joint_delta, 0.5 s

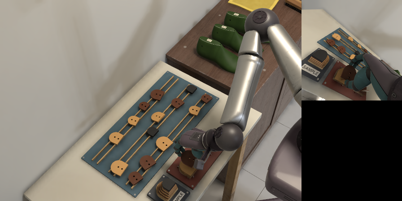R joints 29 82 68 135 43 -83 -64, 391 158 82, 2 0 -100, 100 -1 2, 47, tips 15 15 124, 24 78 125, 6 78 125, -10 42 56, -22 41 51. Torso joints 757. Base. Camera 29 710 1211, 42 -46 -78, -79 -61 -6

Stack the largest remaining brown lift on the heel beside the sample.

R487529451483449508519485t501517497i499491499m500491498r500500500l500500500
